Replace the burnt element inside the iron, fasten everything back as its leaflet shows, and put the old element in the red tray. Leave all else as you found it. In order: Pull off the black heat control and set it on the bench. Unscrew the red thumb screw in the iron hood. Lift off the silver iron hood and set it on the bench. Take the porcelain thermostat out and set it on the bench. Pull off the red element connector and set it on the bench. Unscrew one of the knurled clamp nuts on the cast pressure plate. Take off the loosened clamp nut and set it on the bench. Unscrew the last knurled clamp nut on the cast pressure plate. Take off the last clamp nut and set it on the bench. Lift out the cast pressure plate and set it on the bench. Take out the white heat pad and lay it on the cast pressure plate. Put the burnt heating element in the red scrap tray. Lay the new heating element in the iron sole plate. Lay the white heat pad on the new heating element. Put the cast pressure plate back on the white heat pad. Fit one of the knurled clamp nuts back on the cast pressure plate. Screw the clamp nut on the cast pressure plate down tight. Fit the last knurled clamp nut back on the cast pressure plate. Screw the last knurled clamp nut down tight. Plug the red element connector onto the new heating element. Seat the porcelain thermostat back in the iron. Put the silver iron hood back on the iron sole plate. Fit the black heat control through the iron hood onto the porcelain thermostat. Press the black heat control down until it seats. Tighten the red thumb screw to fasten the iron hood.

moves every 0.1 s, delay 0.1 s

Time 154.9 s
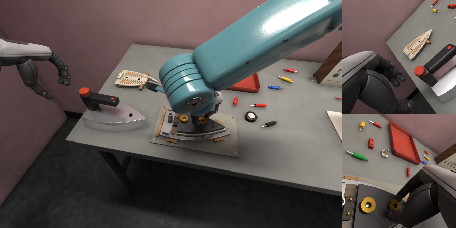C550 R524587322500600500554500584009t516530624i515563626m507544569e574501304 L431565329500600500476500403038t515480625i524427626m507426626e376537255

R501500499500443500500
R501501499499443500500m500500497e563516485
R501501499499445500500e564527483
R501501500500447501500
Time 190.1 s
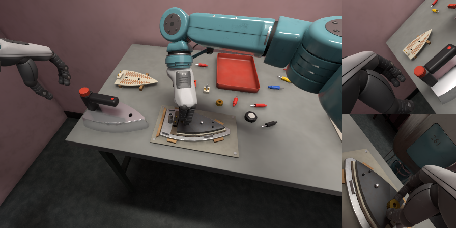C550 R512587324499600500509500400008t517531624i516563625m506545562e565533313 L431565329500600500476500403038t515480625i524427626m507426626e376536254

Rt500505499i501495499
Rt500499500i500501500
R500499500500502500500
R500497500500505500500t500498500i500501500
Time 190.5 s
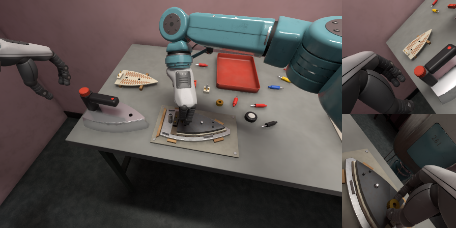C550 R512587324500600500509500400010t516530624i516565625m506545562e566533313 L431565329500600500476500403038t515480625i524427626m507426626e376536254

R500497500500522500500t500498500i500502500e518497499
R500499500500542500500t500498500
R501500500500553500500t500498500m500500501e548498493
R501500500500556500500t500498500m500499506
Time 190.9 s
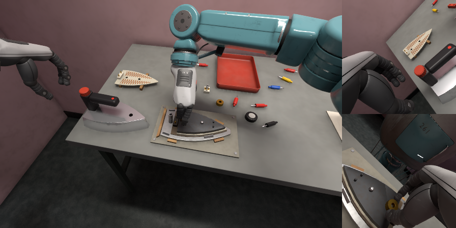C550 R512586324500600501468501405013t516528624i516567625m506545562e578532311 L431565329500600500476500403038t515480625i524427626m507426626e376536254

R501499500500557500500t499498500i499501500m500499508e551492484
R501499500500557501500m500499508
R500499500500554501500m500500502e539483481
R500501500500550501500m500500502e527474483
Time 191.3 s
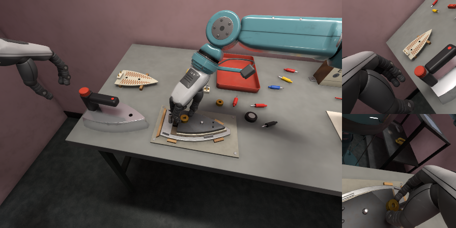C550 R512586324501600501409502459015t516526624i515568625m506543571e597528305 L431565329500600500476500403038t515480625i524427626m507426626e376536255

R500500500500545501500m500500502
R500499500500539501500e507466488
R500499499500534501500m500500502
R500500499500531501500m500501502e498481495
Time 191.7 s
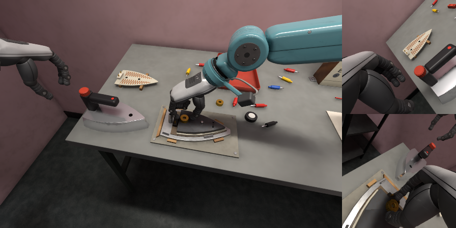C550 R512586324501600501401501514015t515526624i515568625m507543572e601517301 L431565329500600500476500403038t515480625i524427626m507426626e376536254

R500500499499533500500e502503500 Le500503500
R500501500499536500500e503519505
R499499501501538501500e495523509
R500500501501544500500
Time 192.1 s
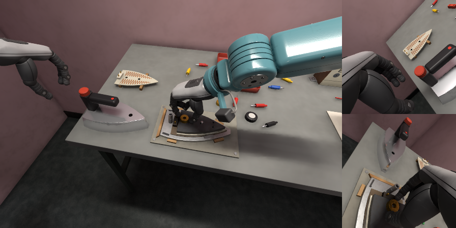C550 R512587324501600499423501563015t515526624i515568625m507544574e600519302 L431565329500600500476500403038t515480625i524427626m507426626e376537255

R499499502501552500500
R499499500501556500500e454496519
R499500500500557500500e446493517
R500500501500557500500e444493513
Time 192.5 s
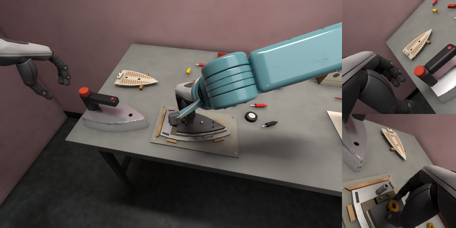C550 R512586324500600500486500599015t515526624i515568625m507544574e584519308 L431565329500600500476500403038t515480625i524427626m507426626e377537255

R500500500500557499500e445496509
R500500499500557498500e447492504
R500500499500557499500e453491500
R500500500500556499500e460491497
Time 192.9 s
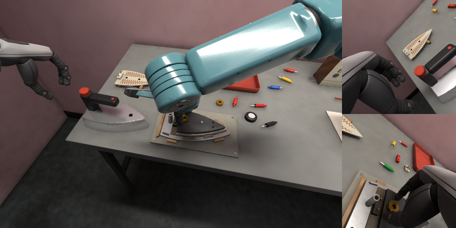C550 R512586324500600500564500577015t515526624i515568625m507544574e563516310 L431565329499600500476500403038t515480625i524427626m507426626e377537255

R500500500499555499500e463486493
R500500499500538499500
R499499500500516500500
hold
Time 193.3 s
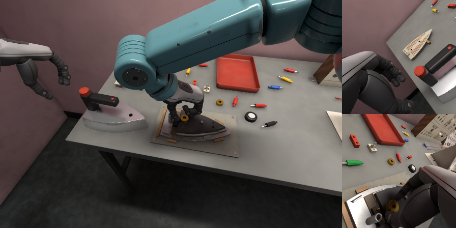C550 R512586324500600500597500523015t515526624i515568625m507544574e553513308 L431565329500600500476500403038t515480625i524427626m507426626e377537255

hold
hold
R500502500t500504500i500496500
R500504500t499505500i500495500
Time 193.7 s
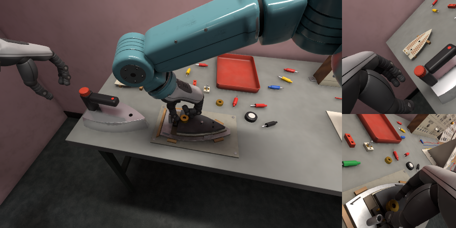C550 R512586324500600499597500523015t515526624i515568625m507544574e553513308 L431565329500600500476500403038t515480625i524427626m507426626e377537255

hold
R500501500501499500500t500504500i500499500
R500501500501498500500t501503499i501495499
R500501500500493500500t501509497i502489497m500500498
